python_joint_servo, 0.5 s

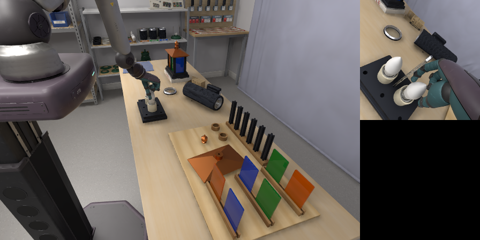R joints -71 61 -6 111 30 -29 3, 296 409 125, 1 3 -100, 81 58 3, 12, tips -4 28 125, 33 65 125, 7 45 70, -10 42 61, -22 41 56. Torso joints 841. Base. Camera 367 -487 578, 7 82 -56, 100 -8 1
arm.servo_j([-1.238, 1.068, -0.109, 1.937, 0.532, -0.507, 0.045])
arm.gripper.move(0.012)
arm.move_thumb(-0.004, 0.028, 0.125)
arm.move_index(0.033, 0.065, 0.125)
arm.move_middle(0.007, 0.045, 0.070)
arm.move_ring(-0.010, 0.042, 0.061)
arm.move_little(-0.022, 0.041, 0.056)
torso.move(0.841)
base.move(0.000, 0.000, 0.000)

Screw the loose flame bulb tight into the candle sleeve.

arm.gripper.move(0.000)
arm.move_thumb(0.006, 0.039, 0.125)
arm.move_index(0.026, 0.055, 0.123)
arm.move_middle(0.007, 0.045, 0.069)
arm.move_little(-0.021, 0.041, 0.055)
